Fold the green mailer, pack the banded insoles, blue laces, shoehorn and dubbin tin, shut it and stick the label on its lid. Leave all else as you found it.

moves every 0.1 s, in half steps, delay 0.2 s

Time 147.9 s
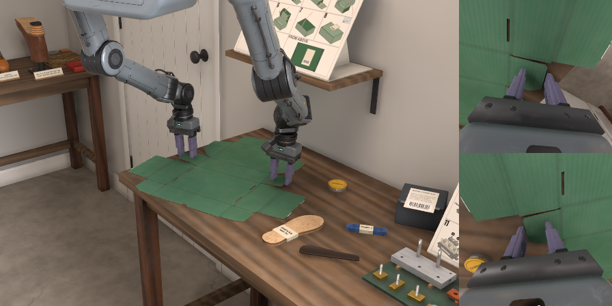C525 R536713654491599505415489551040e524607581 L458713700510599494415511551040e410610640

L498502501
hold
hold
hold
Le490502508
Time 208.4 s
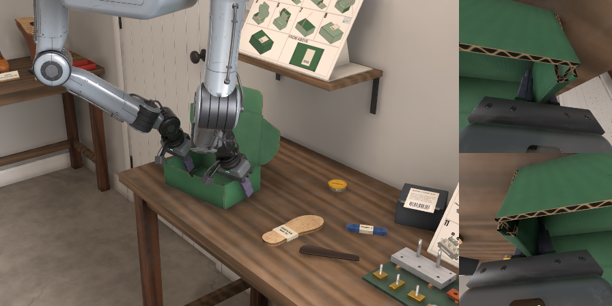C525 R508711633534589529426507567016e491611545 L461711673523589540422493562017e379612626

L499524498
R500522500
hold
R500522500498504494510 L499524498505496502510
R500522500498504494506 L499524498505496502506
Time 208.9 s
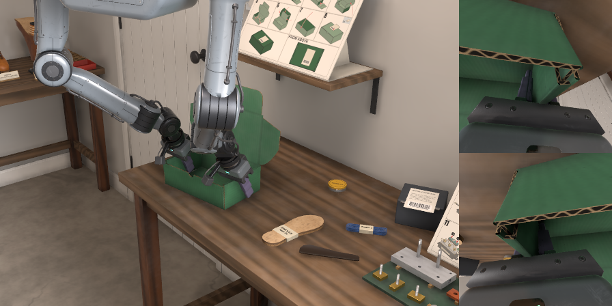C525 R508711632534589529426507567016e491611545 L461711673523589539422493562016e379612626

hold
hold
hold
hold
hold
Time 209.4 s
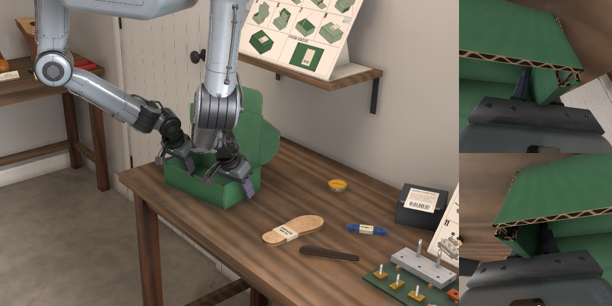C525 R508712632534590528426507567022e491611546 L461712673522590539422492562026e380612626

hold
R501518504
L502520499
R501520504504502492508 L502522499508498499508
hold
